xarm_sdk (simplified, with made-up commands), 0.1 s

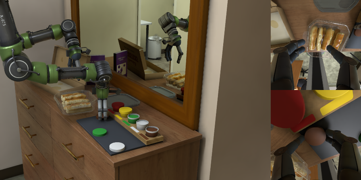R 499 -274 926, -2 -2 -100, -54 -84 3, 56, tips 0 -40 145, 12 34 146, -12 34 147. L 504 -32 1052, -1 -4 -100, -19 -98 4, 58, tips 0 38 146, 12 -37 146, -12 -37 147. Base. Camera -336 -1530 1588, 60 73 -34, 78 -63 2
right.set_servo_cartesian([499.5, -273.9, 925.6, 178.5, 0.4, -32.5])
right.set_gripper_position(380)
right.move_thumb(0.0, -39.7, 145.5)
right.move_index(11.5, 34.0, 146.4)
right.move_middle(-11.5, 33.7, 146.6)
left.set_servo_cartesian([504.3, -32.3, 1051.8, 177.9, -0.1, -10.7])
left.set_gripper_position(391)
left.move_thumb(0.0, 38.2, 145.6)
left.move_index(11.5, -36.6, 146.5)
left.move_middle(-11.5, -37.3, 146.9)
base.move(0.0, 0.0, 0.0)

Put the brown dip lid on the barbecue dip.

right.set_servo_cartesian([499.3, -273.7, 924.5, 178.6, 0.4, -32.5])
right.set_gripper_position(275)
right.move_thumb(0.0, -34.4, 145.3)
right.move_index(11.5, 32.3, 145.9)
right.move_middle(-11.5, 29.8, 146.4)
left.set_servo_cartesian([504.4, -32.3, 1051.8, 177.9, -0.1, -10.7])
left.set_gripper_position(393)
left.move_thumb(0.0, 38.8, 145.6)
left.move_middle(-11.5, -37.9, 146.8)
base.move(0.0, 0.1, 0.0)
